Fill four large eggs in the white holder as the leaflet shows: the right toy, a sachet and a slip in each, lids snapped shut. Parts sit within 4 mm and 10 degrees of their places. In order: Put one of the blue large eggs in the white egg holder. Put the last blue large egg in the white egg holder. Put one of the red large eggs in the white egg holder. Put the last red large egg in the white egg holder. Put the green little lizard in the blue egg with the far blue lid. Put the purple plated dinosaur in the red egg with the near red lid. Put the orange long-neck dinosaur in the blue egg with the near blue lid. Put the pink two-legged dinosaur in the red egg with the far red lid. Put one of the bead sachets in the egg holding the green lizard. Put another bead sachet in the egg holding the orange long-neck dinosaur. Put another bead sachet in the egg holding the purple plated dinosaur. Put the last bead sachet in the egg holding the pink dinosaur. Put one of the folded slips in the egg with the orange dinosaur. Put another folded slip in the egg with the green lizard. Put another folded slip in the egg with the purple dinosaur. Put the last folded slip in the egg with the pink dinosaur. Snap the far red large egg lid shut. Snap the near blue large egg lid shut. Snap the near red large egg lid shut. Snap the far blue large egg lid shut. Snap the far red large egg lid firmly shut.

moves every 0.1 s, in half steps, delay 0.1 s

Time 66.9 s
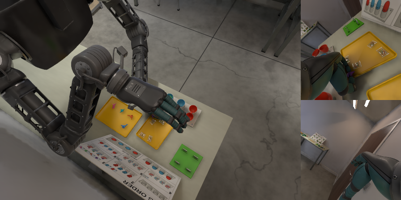C563 R504618301542587474574450454096t515488623i521606624m504606625r487607622e417662300 L486748353484598513415480549009t517471607i518437608m507456566r490459559e472687451

Lt501498499
hold
Li500503499
hold
hold
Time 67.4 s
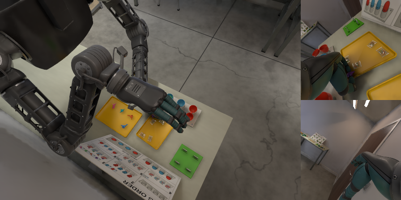C563 R504618301542587474574450454096t515488623i521606624m504606625r487607622e417662300 L486748353484598513415480549009t518471607i518437608m507456566r490459559e472687451

hold
hold
Lt500498498
hold
hold
